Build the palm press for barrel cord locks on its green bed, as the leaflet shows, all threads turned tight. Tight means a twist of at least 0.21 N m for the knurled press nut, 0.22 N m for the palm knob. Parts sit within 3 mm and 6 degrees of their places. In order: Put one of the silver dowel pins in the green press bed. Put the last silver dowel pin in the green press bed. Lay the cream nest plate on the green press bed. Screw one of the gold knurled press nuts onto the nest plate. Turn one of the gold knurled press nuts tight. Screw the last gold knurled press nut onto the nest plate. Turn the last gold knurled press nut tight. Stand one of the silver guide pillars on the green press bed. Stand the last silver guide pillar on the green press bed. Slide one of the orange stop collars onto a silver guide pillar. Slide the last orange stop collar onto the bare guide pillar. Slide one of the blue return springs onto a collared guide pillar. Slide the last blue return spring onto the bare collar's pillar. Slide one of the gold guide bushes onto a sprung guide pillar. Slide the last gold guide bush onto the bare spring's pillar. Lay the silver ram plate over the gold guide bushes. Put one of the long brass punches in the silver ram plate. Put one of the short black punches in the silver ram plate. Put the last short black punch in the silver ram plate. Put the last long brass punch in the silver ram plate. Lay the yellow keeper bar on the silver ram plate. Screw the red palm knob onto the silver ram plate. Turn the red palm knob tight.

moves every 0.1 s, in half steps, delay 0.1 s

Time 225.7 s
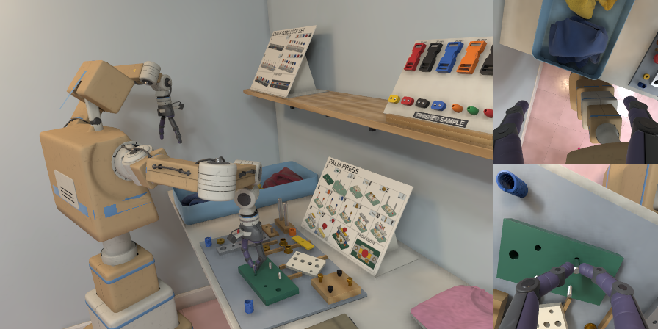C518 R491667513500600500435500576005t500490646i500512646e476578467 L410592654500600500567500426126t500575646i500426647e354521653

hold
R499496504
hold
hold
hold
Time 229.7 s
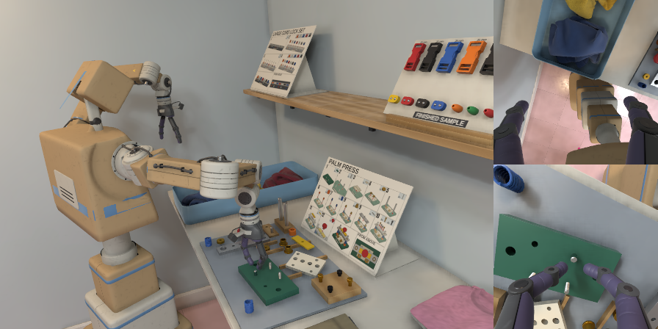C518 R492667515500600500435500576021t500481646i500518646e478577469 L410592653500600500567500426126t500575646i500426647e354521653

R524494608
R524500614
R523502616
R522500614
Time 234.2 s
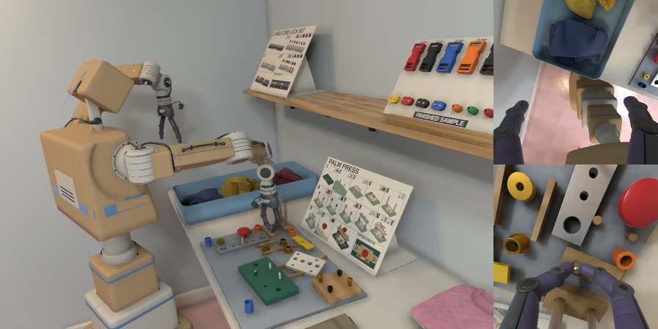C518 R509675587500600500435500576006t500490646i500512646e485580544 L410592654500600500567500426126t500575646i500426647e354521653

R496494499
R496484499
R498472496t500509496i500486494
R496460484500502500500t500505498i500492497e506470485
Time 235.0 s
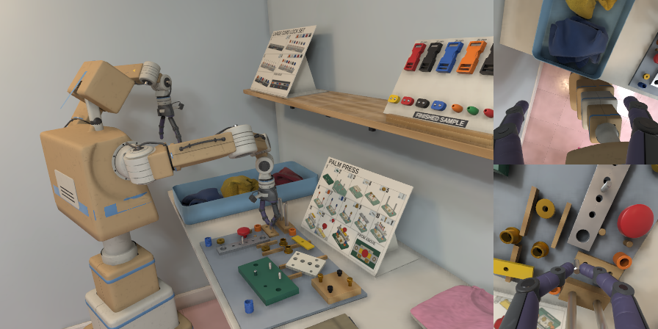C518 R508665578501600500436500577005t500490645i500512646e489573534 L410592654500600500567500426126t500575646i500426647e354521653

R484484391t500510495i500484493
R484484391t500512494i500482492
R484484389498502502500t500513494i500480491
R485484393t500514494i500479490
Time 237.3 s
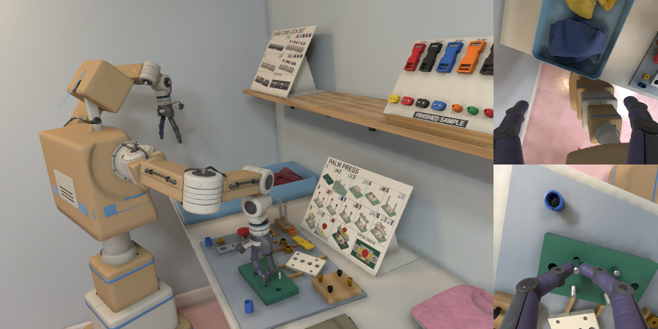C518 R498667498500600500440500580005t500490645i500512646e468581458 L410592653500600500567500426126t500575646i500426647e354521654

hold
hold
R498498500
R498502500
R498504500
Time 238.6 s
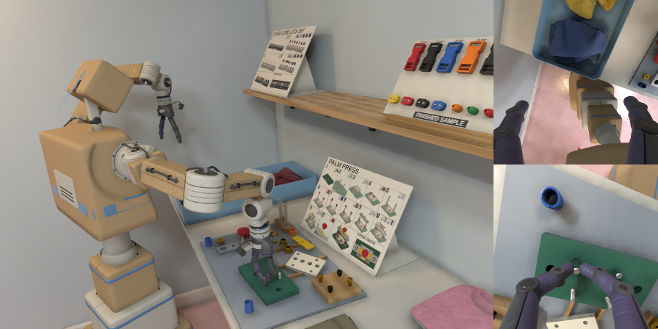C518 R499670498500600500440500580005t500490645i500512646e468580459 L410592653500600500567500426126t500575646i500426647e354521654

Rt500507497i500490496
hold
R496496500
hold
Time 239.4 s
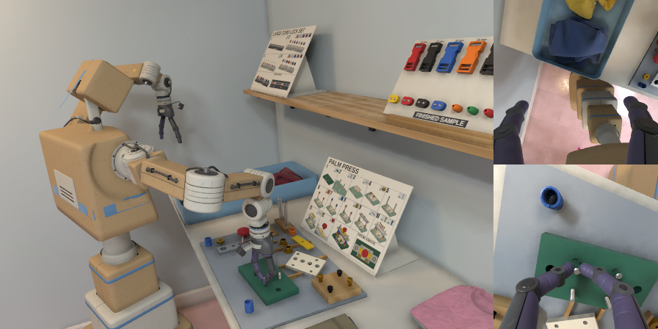C518 R499670498500600500440500580005t500490645i500512646e468580459 L410592653500600500567500426126t500575646i500426647e354521654

R498492500
hold
hold
hold
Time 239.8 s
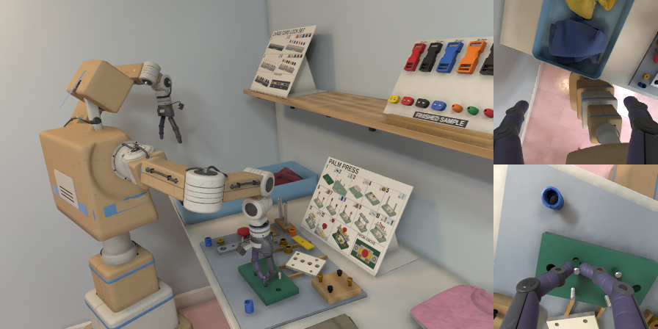C518 R499669498500600500440500580005t500490646i500512646e468580459 L410592653500600500567500426126t500575646i500426647e354521654

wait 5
R496500499
R496504499
R498504500
R498504500
R498504500
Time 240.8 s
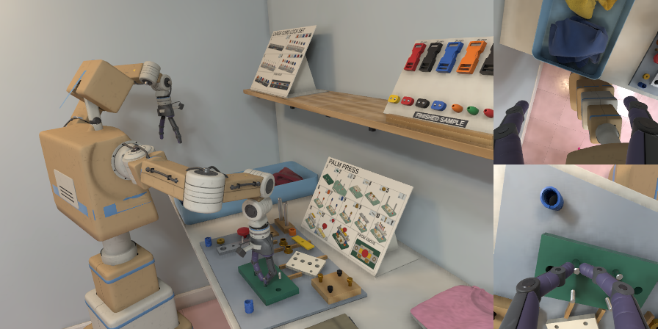C518 R499670498500600500440500580005t500490646i500512646e468580459 L410592653500600500567500426126t500575646i500426647e354521654

R498506500
R498506500
R496506500
R496504500
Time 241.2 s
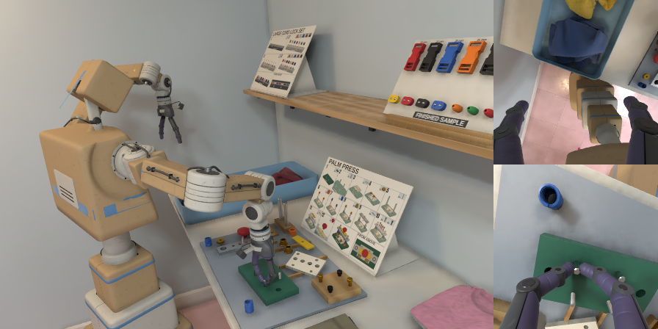C518 R499672498500600500440500580005t500490646i500512646e469580460 L410592653500600500567500426126t500575646i500426647e354521654

hold
R498498500
Rt500507497i500490496
Rt500509496i500488495
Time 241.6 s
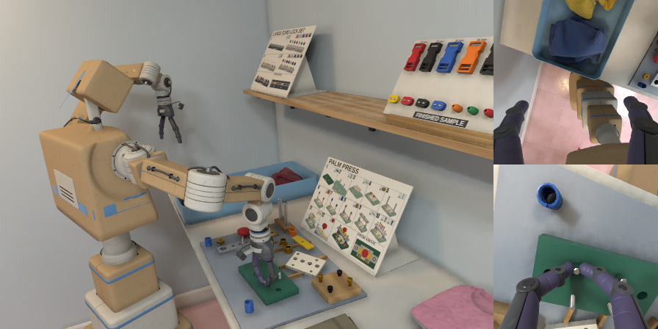C518 R499673498500600500440500580005t500490646i500512646e469580460 L410592653500600500567500426126t500575646i500426647e354521654

Rt500506497i500491496
Rt500503499i500496499
Rt500499500i500500501
Rt500498500i500502500
Rt500496500i500504500
Rt500493500i500506499
Ri500505500
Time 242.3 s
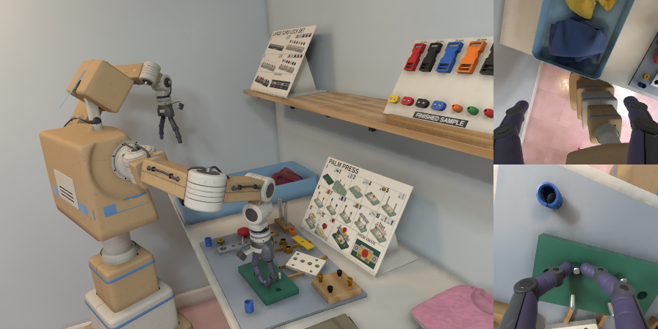C518 R499673498500600500440500580010t500488646i500514647e469580460 L410592653500600500567500426126t500575646i500426647e354521654

Ri500502500
Rt500498500
R498492500
R498484500t500501500
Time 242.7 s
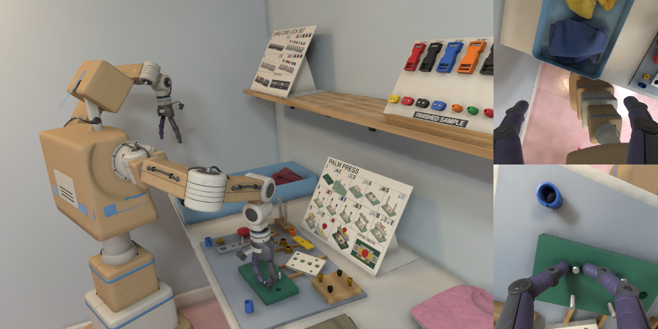C518 R499673498500600500440500580020t500482646i500518646e469580460 L410592653500600500567500426126t500575646i500426647e354521654

R496476500t500501500
R496472500
R498476498
hold
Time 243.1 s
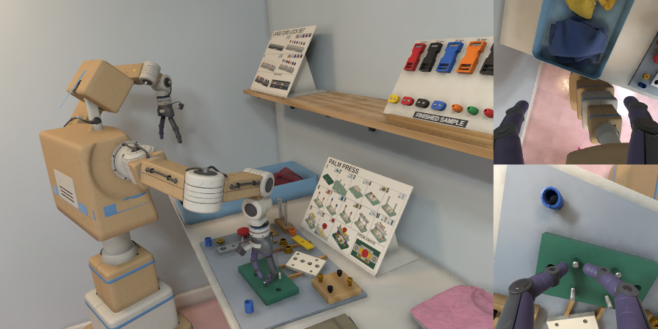C518 R499669498500600501440500580019t500482646i500517646e468580459 L410592653500600500567500426126t500575646i500426647e354521654

R498494500
hold
hold
R500482504502494500500t500487500i500512500
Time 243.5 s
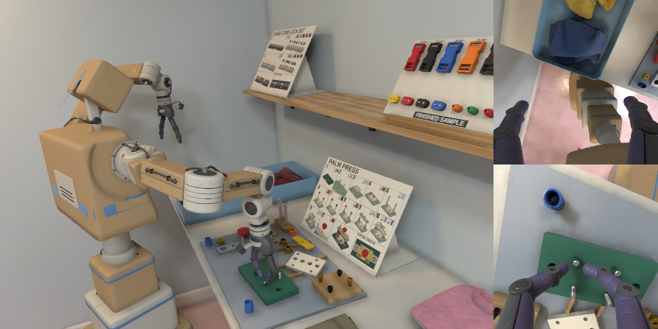C518 R499668498500600500440500580019t500482646i500517646e468580459 L410592653500600500567500426126t500575646i500426647e354521654

R509470511506488499500t500476500i500524500
R532468526508486499500t500466500i500535500
R554476542506486499500t500463500i500539500
R571486556506486499500t500474500i500530499
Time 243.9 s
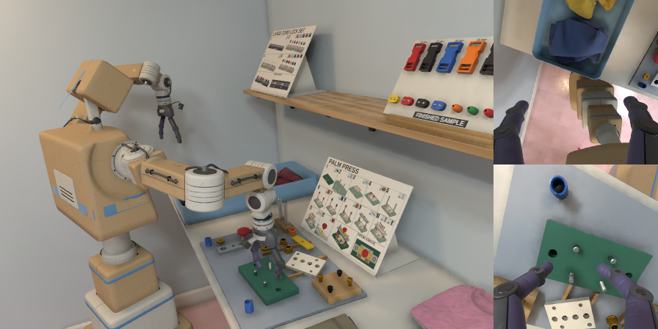C518 R503663502500600505434497575072t500455647i500543647e469580460 L410592653500600500567500426126t500575646i500426647e354521654

R580496563506484499500t500485499i500518499
R585502564508484497500t500494499
R583504564508486497500e555484586
R571504556508486497500t500498500
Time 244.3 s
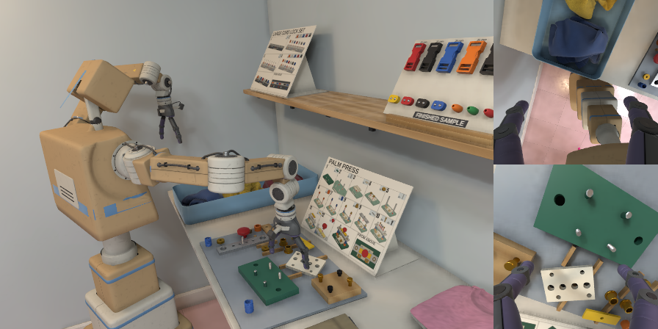C518 R521663515499600509426493567116t500434646i500567647e481576474 L410592654500600500567500426126t500575646i500426647e354521654

R558502545507486495500
R538508530507486495500
R524510517505486495500
R509506505503492496500
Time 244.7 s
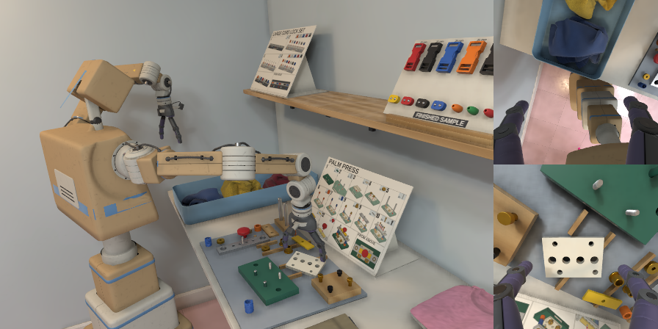C518 R532665523499599514419491558118t500432646i500567647e488575488 L410592654500600500567500426126t500575646i500426647e354521654

R500500502
hold
hold
R496506500500500500500
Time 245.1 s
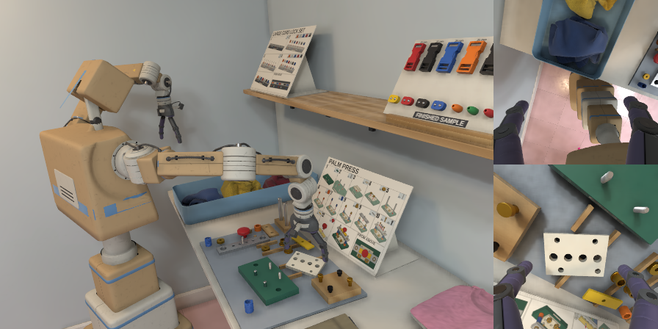C518 R533666524500599516418491556118t500432646i500567647e488576489 L410592653500600500567500426126t500575646i500426647e354521654

R496518500
R496526502
R497530504500500500500
R497528504
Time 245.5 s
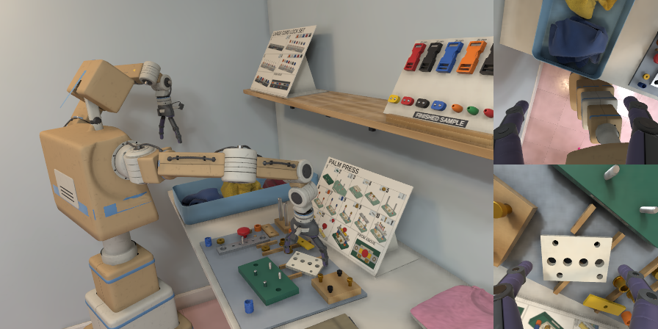C518 R533671524500599515418491556118t500432646i500567647e488577490 L410592653500600500567500426126t500575646i500426647e354521654

R497524504
R496516502
R496508500
hold
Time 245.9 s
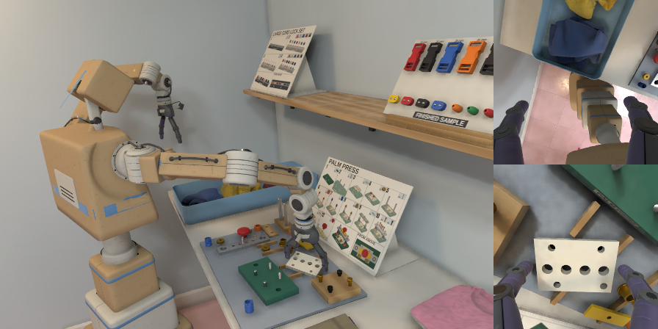C518 R533676525499599515418491556118t500432646i500567647e489580492 L410592654500600500567500426126t500575646i500426647e354521654

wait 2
Rt500506500i500495500
hold
Ri500495500
Rt500502500i500495500
Ri500495500
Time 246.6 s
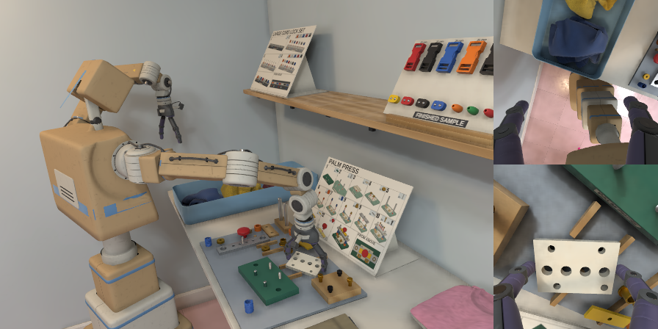C518 R533676525500599516418491556107t500438646i500562647e489581492 L410592653500600500567500426126t500575646i500426647e354521654

Rt500499500i500499500
Rt500512502i500479502
Rt500529502i500457498
Rt500540498i500440489
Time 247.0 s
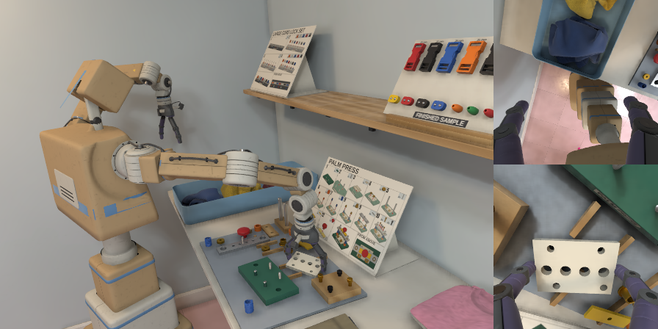C518 R533676525500599516418491556103t500439646i500559647e489581492 L410592654500600500567500426126t500575646i500426647e354521654

hold
R498492500t500541496i500440487
R496482500
R496476500500492498500
R496476500498476496500
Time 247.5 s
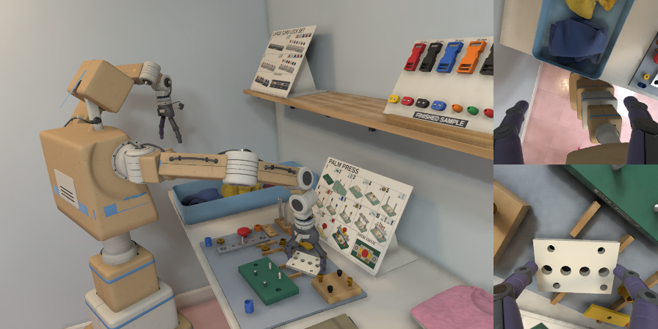C518 R533675525500599516418491556101t500441647i500558647e489580492 L410592653500600500567500426126t500575646i500426647e354521654

R496476499497464494500
R492472499497460494500
R490472497497462494500
R488472498497462494500
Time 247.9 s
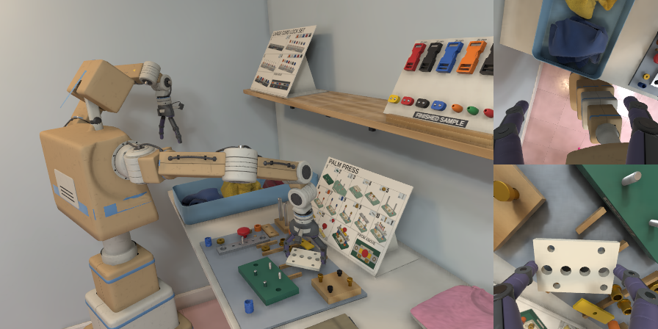C518 R532671525500599514407495537101t500441647i500558647e489577491 L410592654500600500567500426126t500575646i500426647e354521654

R483474496498460496500
R481476492498460496500
R479480493497462494500
R477480493499460494500
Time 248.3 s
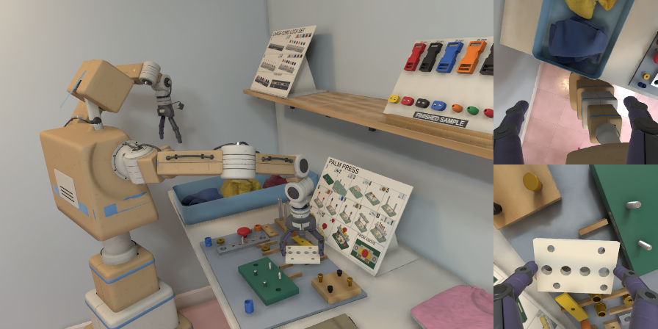C518 R530666524500599512400498509101t500441647i500558647e488575488 L410592654500600500567500426126t500575646i500426647e354521654

R477482491498460496500
R477482491498462496500
R477484493498462496500
R475486491498460496500
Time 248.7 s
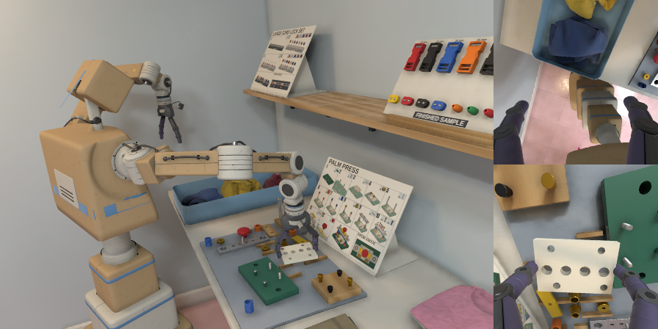C518 R526664522500599511401502484101t500441647i500558647e486573484 L410592653500600500567500426126t500575646i500426647e354521654

R475488491498462496500
R474492489498462496500
R474494489498460498500
R472496489498460498500
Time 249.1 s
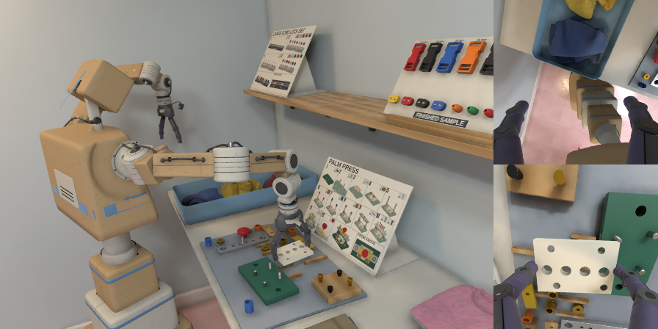C518 R521662520500600509411504454101t500441647i500558647e484573479 L410592653500600500567500426126t500575646i500426647e354521654

R472496489498462496500
R472496489498460496500
R475496491498462498500
R472498489498460498500
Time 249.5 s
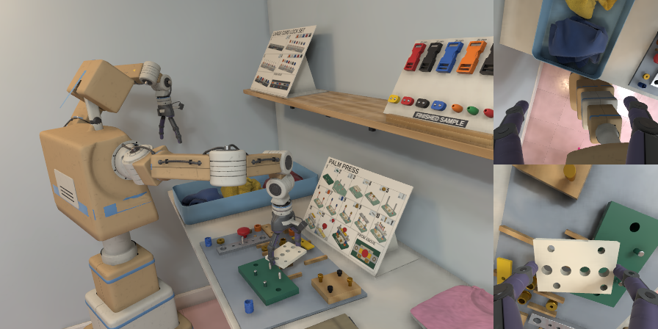C518 R516661518500600507428505431101t500441647i500558647e482573476 L410592653500600500567500426126t500575646i500426647e354521654

R474498489498462498500
R474498489498460498500
R475498491498462498500
R472498489498460498500
